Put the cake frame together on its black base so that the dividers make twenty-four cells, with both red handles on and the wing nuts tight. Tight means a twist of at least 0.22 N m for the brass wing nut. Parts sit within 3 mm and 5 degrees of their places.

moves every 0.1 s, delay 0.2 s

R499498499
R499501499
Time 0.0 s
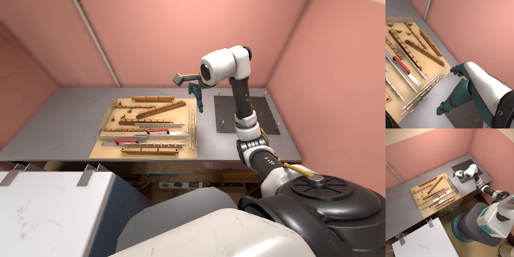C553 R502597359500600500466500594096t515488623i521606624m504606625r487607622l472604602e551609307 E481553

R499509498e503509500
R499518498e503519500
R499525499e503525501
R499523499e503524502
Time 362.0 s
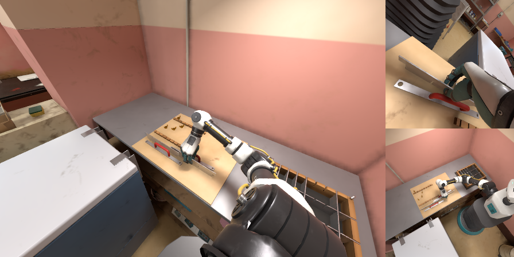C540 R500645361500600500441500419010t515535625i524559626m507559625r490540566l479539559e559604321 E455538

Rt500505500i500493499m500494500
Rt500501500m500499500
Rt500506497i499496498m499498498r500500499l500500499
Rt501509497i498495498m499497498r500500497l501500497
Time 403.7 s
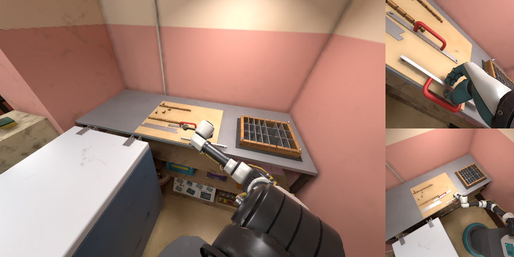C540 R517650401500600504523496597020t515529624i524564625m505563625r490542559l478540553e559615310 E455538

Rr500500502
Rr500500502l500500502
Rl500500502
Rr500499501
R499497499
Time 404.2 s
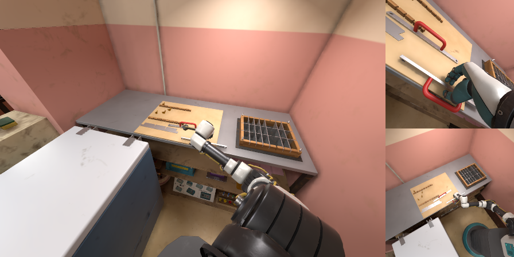C540 R517650401500600504523496597021t515529625i524565625m506564625r490541565l478540558e559615310 E455538

R499493499l500499501
R499487499
R500482499
R500477499l501500500
R500473499
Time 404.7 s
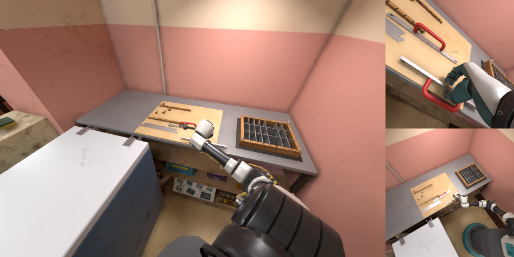C540 R517648401500600504523496597021t515529625i524565625m506564625r490540566l478539559e560614310 E455538

R499470499
R499470499
R500476499
R500487499
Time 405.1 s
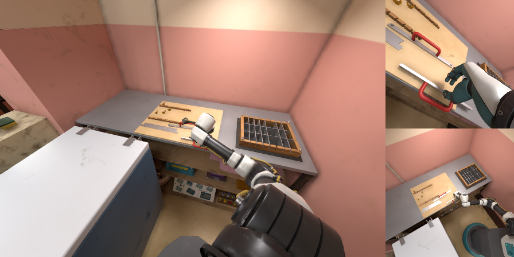C540 R517639401500600504523496597021t515529625i524565625m506564625r490540566l479539559e563609314 E455538

hold
hold
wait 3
R497490492505500499500t500494500i499505501m500506501
R495483484511500497500
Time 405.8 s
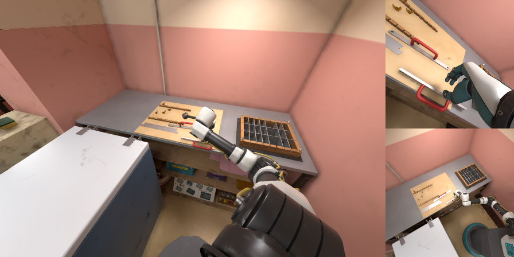C540 R517633401500600504523496597021t515529625i524565625m506564625r490540566l479539559e564606316 E455538

R494486477516501496500i500504500
R493495474517501495500
R492500473518501495500
R492500474518501495500
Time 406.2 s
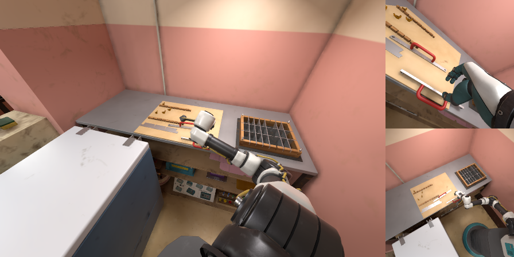C540 R516628396503598517523482596032t515524625i524570626m506570626r490540566l479539559e568607313 E455538

R493501474519501495500
R493502474519501495500
R493507474518501495500
R492513475517501495500
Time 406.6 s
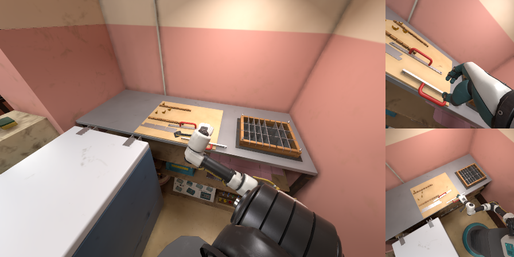C540 R514628387510590542523457587032t515523625i524570625m506570626r490540566l479539559e564621298 E455538

R494527482512500496500
R496536491
R499526498
R499511500501500500500
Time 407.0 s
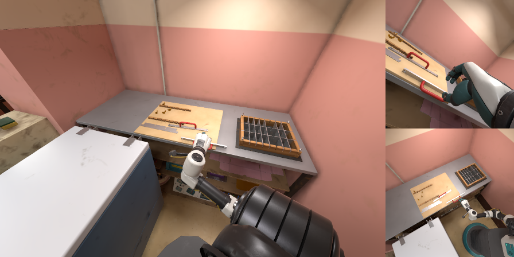C539 R512634379516578561520437575032t515523625i524570625m506570626r490540566l479539559e557631280 E455538

hold
hold
R499498499
hold
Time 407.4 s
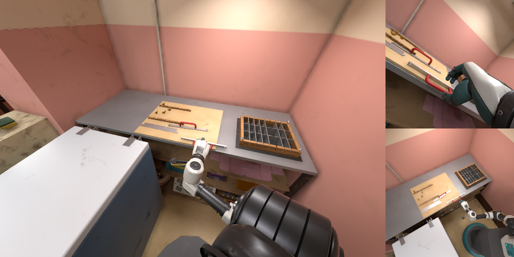C540 R511641378517576562520436574032t515523625i524570625m506570626r490540566l479539559e556632276 E455538

hold
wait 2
R500503500507500498500
R500508501515500496500
R500513501519500495500
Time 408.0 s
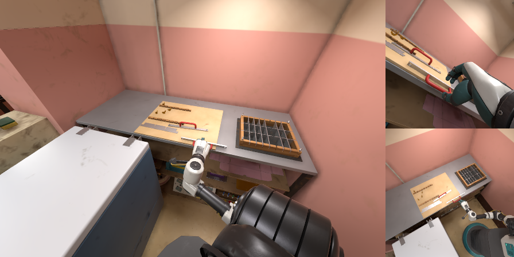C540 R511640378517576563520435573032t515523625i524570625m506570626r490540566l479539559e557632276 E455538

R499512501519500495500
R500512502519500495500
R500512502519500495500
R500512502519500495500
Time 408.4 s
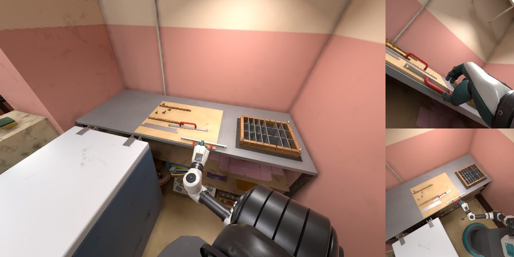C539 R512645380522556580515417554032t515523625i524570625m506570626r490540566l479539559e556633273 E455538

R499512502519500494500
R500512505518500495500
R501512507517500496500
R502508511511500497500
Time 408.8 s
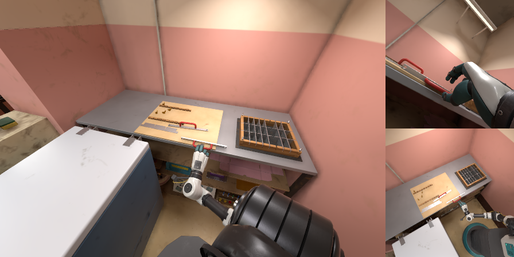C539 R512650381526531592508405530032t515523625i524570625m506570626r490540566l479539559e553633276 E455538

R503504514
R503501514
R503501510500500500500
R503500508
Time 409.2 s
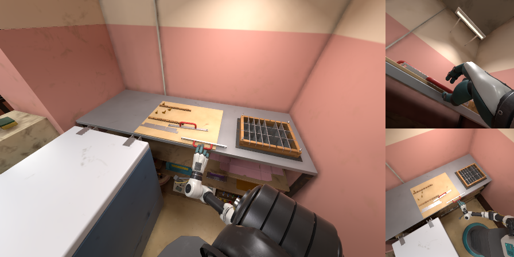C540 R513653386526518595505402517032t515523625i524570625m506570626r490540566l479539559e547633283 E455538

R502500508
hold
hold
R500498499
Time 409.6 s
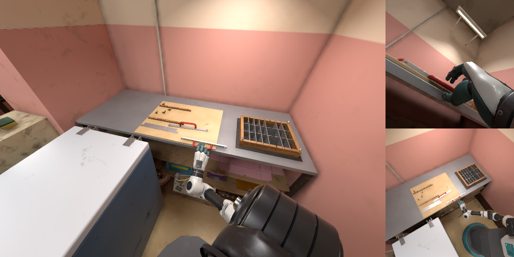C540 R515653390526517595505402517032t515523625i524570625m506570626r490540566l479539559e546633286 E455538

Rt500506500i500495500m500494500
hold
Rt500506500i500495500m500494500
Rt500505500i500495500m500494500
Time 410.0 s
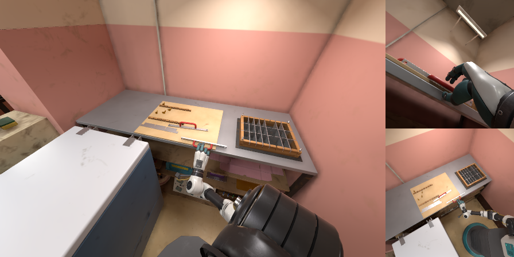C540 R515653390526517595505402517027t515526625i524567625m506567626r490540566l479539559e546633287 E455538

Rt500504500i500495500m500494500
Rt500505500i500495500m500494500
Rt500505500i500494500m500494500
Rt500505500i500494500m500499499
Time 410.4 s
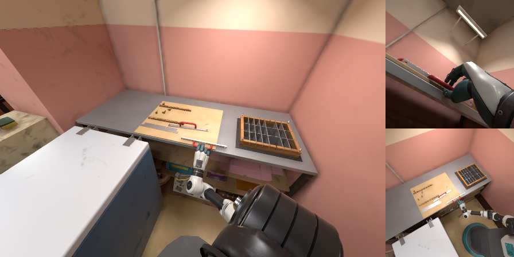C540 R515653390526518595505402517014t515532625i524561626m506560626r490540566l479539559e546633286 E455538

Rt500502500i499498500m500497499
Rt500509497i499497498m500494497
Rt501516494i498493497m500490496r500500497l500500498
Rt502520492i498490496m499489495
Rr500500497l501500497
